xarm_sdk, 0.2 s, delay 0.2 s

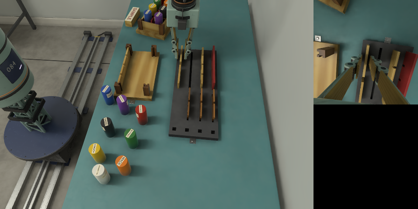R 922 117 34, 0 0 -100, 100 2 0, 26. Camera 968 -684 775, -13 56 -82, 99 14 -5
arm.set_servo_cartesian([922.0, 117.4, 34.4, -179.8, 0.1, 91.2])
arm.set_gripper_position(127)

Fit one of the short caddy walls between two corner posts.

arm.set_servo_cartesian([922.1, 117.4, 34.0, -179.9, 0.1, 91.2])
arm.set_gripper_position(4)
